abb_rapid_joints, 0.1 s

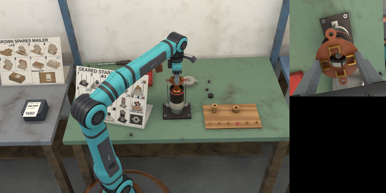R joints 64 -9 99 0 90 -133, 282 -446 254, 0 0 -100, -93 36 0, 60. Base. Camera -961 81 1391, 71 -20 -68, -33 -94 -7
MoveAbsJ [63.7,-9.4,99.4,0.1,89.9,-132.6], vmax, fine, tool0;
g_MoveTo 60.3;
Set_base [0.0,0.0,0.0];

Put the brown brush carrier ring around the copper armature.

MoveAbsJ [63.7,-9.5,99.7,0.1,89.7,-132.6], vmax, fine, tool0;
g_MoveTo 50.3;
Set_base [0.1,0.1,0.0];
